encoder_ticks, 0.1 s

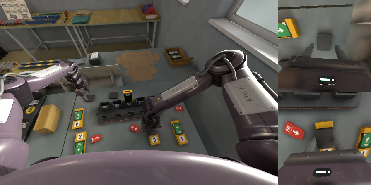R joints 91 12 -130 114 -58 -18 -4, 318 -76 890, 7 -9 -99, 22 -97 10, 57. L joints 79 41 -108 49 -65 10 13, 573 410 900, 0 0 -100, 100 3 0, 74. Torso joints 852. Base. Head 0 54. Camera 130 3 1553, 58 0 -81, 0 -100 0
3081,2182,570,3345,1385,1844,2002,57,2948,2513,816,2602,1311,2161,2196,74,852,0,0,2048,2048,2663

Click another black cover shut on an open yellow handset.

3062,2199,585,3341,1369,1830,1988,47,2948,2514,816,2604,1310,2160,2196,74,851,0,0,2048,2048,2663
